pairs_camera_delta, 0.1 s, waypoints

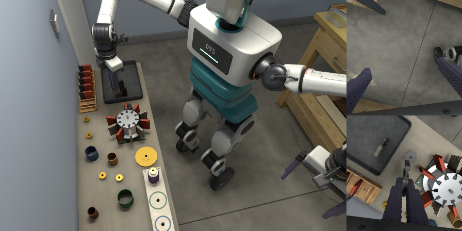R -246 -126 1051, -4 59 80, 63 64 -44, 8. L 374 221 706, -4 60 80, -62 -65 45, 128. Base. Camera 1812, 4 -60 -80

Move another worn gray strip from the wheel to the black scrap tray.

R: position x=+0 y=-24 z=+18 rotation rx=+1.3 ry=-21.8 rz=-29.4 grip=-8 | L: position x=+0 y=+0 z=+0 | base forward=+0 left=+0 turn_left=+0.0
